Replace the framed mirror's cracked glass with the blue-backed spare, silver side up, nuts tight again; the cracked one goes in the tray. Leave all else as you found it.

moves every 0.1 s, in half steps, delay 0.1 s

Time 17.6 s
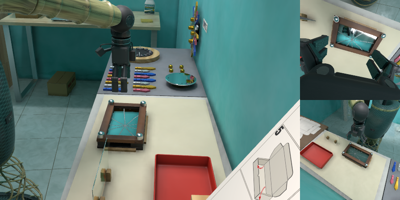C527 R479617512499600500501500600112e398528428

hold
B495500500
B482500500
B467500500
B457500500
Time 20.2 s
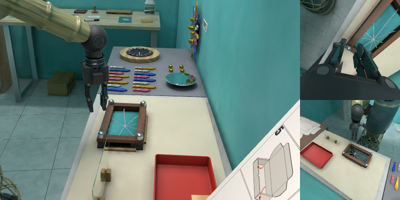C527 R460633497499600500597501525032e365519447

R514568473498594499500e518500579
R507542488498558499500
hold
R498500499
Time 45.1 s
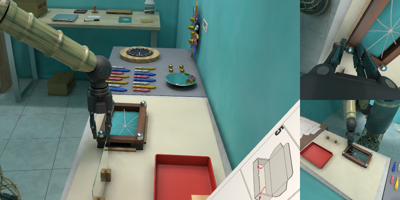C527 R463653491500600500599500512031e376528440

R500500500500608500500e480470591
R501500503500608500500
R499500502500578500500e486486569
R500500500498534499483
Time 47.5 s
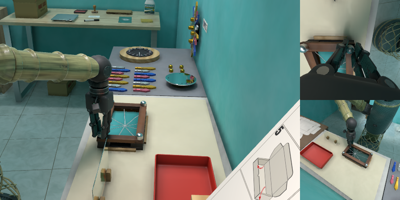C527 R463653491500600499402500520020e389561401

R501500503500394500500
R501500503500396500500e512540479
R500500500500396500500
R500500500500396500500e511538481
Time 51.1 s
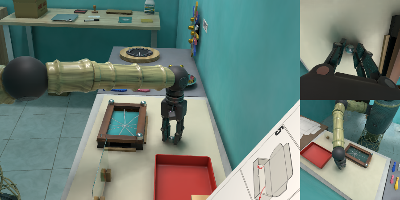C527 R526664503500600500410500543032e424584443

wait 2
R500482500500544500500
R499464502500590500500e490470517
R498444503500604500500e485460521
R497440501502604501500e482456522
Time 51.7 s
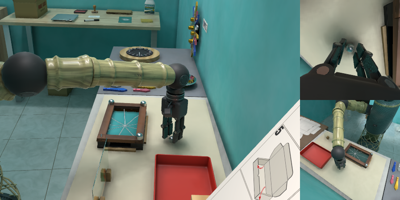C527 R526660503500600500429500571032e423580445

R490440494501606498500e476446513
R474448489500604500500e467442504
R460466485500602500500e462440493
R453488481502602501500
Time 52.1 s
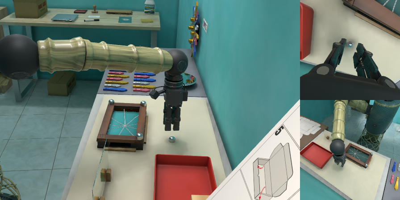C527 R525649502500600500491500600032e417569448

R450500479502602501500
R448500478500602500500e457440497
R447498480500602500500e454442503
R448498478502604501500e453442511
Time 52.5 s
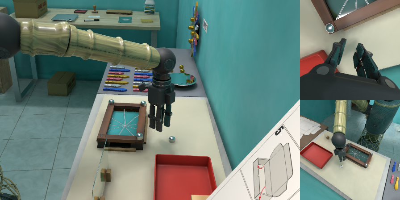C527 R513647497501600500571500570032e408555446

R448500478502604501500e453442520
R448498478500604500500e452442529
R455498482500606500500e457448540
R468498487502600501500
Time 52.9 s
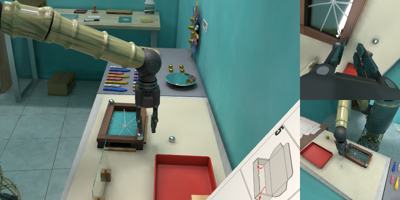C527 R501647492501600500600499499032e397542450

R483500494501564503500
R494500499499524502500
R500500500
hold
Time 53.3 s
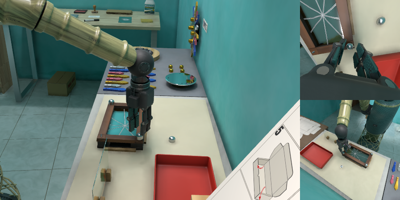C527 R497647490500600500587500451032e392536458

hold
hold
R499512502500526500500
R501524503500548500500
R500528504500534500500e508504521
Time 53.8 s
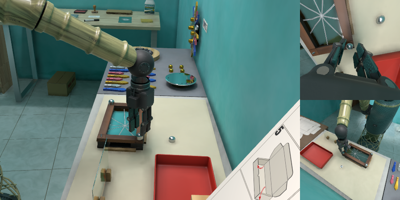C527 R497648490500600500583500444032e392536460

R499522502
R499516497
R500510500500500500476
R501504503
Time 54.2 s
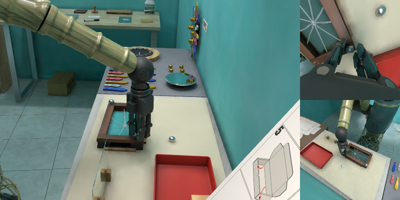C527 R497653490500600500574500433032e394537462

hold
hold
R499498502500492500500
R499498502500454500500
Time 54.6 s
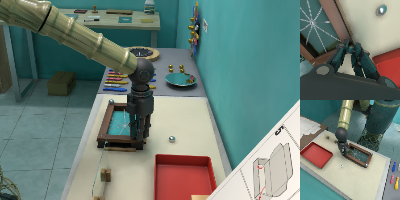C527 R497654490500600500574500432020e394538462

R499498502500412500500e510516438
R499498502500392500500
R499500502500390500500e513530421
R499500502502390501500
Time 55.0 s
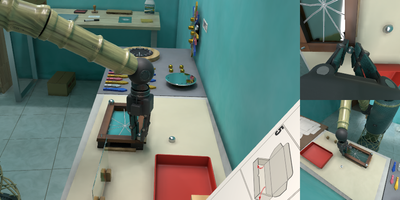C527 R497654490500600499598500481019e396540453

R499500502502390501500
R499500502502390501500e514538434
R501500503500390500500
R499500502500390500500e515542441
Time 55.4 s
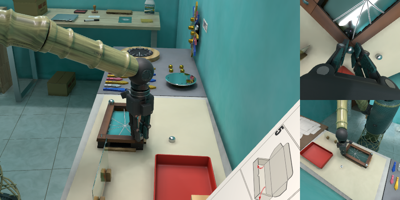C527 R497653490500600499579500561019e399548438

R499500502500392500500
R499500502502390501500e516544451
R499500502499390502500e516544454
R499500502499392502500
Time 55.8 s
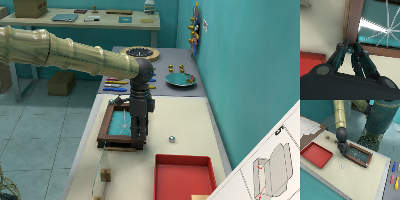C527 R497653490500600500508500600019e401556426

R499500502500390500500e513542463
R499500502500392500500
R499500502500390500500e511540470
R499500502500394500500
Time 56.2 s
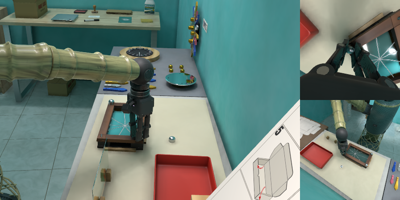C527 R497653490500600499431501573019e404565419

R499500502500394500500e510536476
R499500502499394502500
R499500502499396502500e510536480
R499500502500396500500
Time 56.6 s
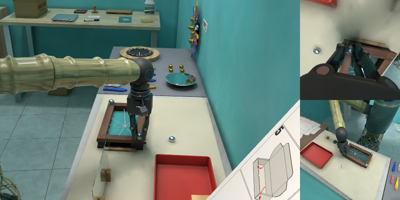C527 R497653490500600500401500510019e406572413

R499500502500396500500e509534482
R499500502500396500500
R499500502500396500500e508530486
R499500502499396502500
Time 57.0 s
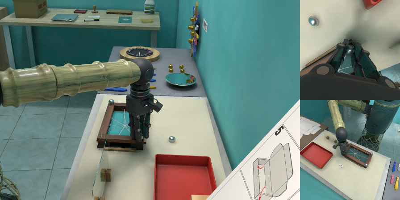C527 R497653490500600500430500429019e408579409

R499500502499394502500e510528492
R499500502500418500500
R499500502500464500500
R499500502500490500500
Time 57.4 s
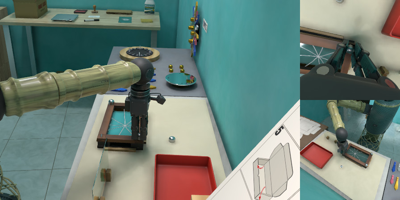C527 R497653490500600500490500401019e409585407

hold
hold
R499500502500546500511e498492503
R499500502502590501500
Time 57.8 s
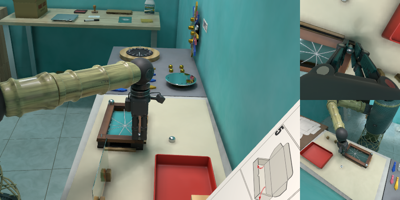C527 R497653490500600500500500400019e409585407

R499500502502604501500e494476510
R500498500500604500500
R500498500500604500500e493474512
R500498500500602500500
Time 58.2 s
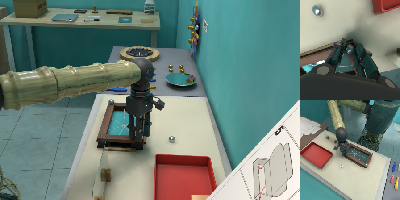C527 R497654490500600500432500426031e408580410

R500500500500604500500e493472515
R502498501500606500500
R499498502500604500500e491468518
R499498502500602500500
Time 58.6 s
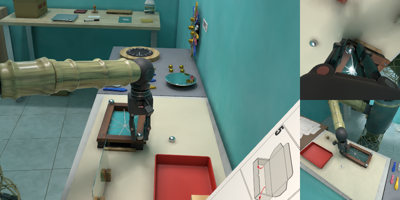C527 R497653490500600500400500497031e407573413

R500498500500604500500e490468520
R500498500500608500500
R499500502500610500500e489464526
R499498502500608500500
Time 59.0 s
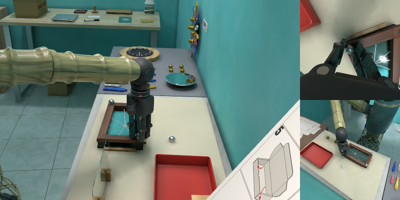C527 R497653490500600500429500570031e404566418

R500500500500610500500e487462532
R500498500500608500500
R499498502500608500500e488462539
R499498502500610500500
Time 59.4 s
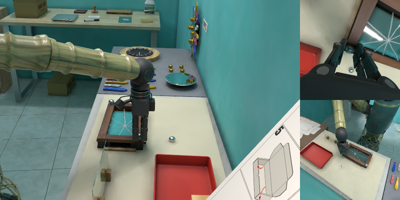C527 R497654490500600500504500600031e402557425

R499500502500610500500e485462547
R500498500500608500500
R500498500500608500500e487464553
R499498502500608500500
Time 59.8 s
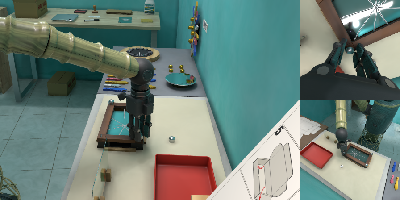C527 R497653490500600500577500563031e399549436

R500500500500608500500e486466562
R500500500500610500500
R499498502500610500500e486472569
R501498503500610500500
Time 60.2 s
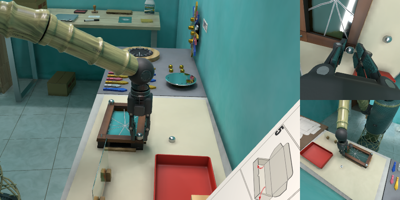C527 R497653490500600500600500496031e396541450

R500498500500584500500
R500500500498540499500e494492525
R500500500498484499485
R501500498500430500500
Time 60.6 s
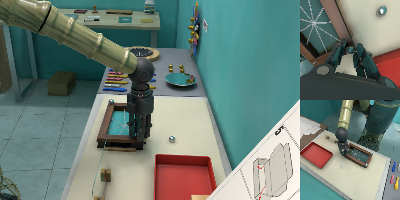C527 R497653490500600500573500432031e394538461

R500500500500400500500e512522430
R500500500500392500500
R500500500500390500500e514532427
R500500500500390500500
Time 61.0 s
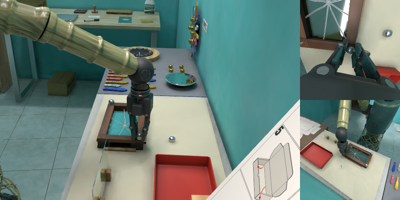C527 R497653490500600499600500492022e396542449

R500500500500390500500e515538432
R500500500500390500500
R500500500502390501500e514542443
R502500501502390501500
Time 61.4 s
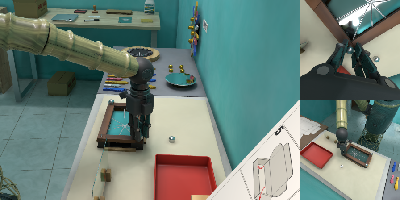C527 R497653490500600499580500560022e399549435

R502500501500392500500e516544451
R501500503500390500500
R501500503500390500500e513542459
R501500503500392500500
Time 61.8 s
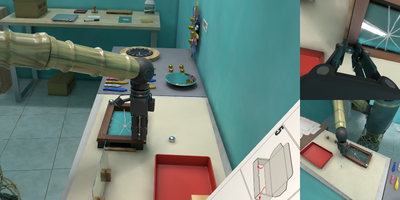C527 R497653490500600499497501600022e402558425

R501500503500392500500e512540465
R501502503500390500500
R501502503502390501500e510538471
R501502503502394501500
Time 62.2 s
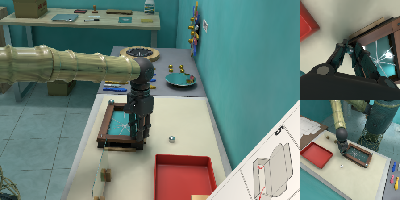C527 R497653490500600499432501573022e405567417

R499502502500396500500e510538476
R499502502500396500500
R499502502500396500500e507532481
R499502502500394500500
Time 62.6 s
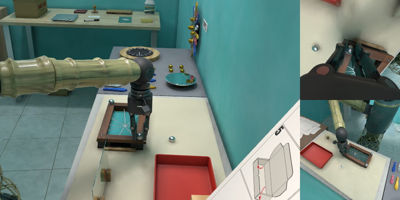C527 R497653490500600499400500491021e407574412

R499502502500396500500e508532484
R499502502500396500500
R499502502500396500500e508530486
R499502502499398502500
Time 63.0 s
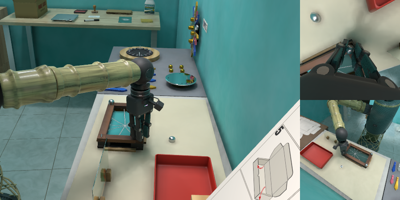C527 R497653490500600500430500428021e408580409

R499502502499410502510e507526492
R499502502500484500500
R499502502502562501500e497488505
R498498503502598501500
